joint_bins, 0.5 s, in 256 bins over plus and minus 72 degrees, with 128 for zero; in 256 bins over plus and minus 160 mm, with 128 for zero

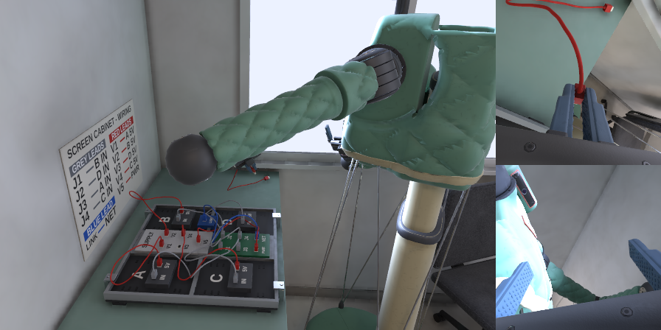R joints -45 29 -11 131 -8 76 58, 244 -188 1178, 20 47 86, 98 -15 -14, 110. L joints 64 57 -96 129 75 -44 31, 515 98 1046, -2 -58 -81, -59 -65 48, 11. Torso joints 933. Base. Camera -108 1272 1664, 44 -80 -41, -88 -48 1

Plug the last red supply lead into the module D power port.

128 128 128 128 128 128 128 255 116 158 124 137 98 159 83 0 128 128 128 128
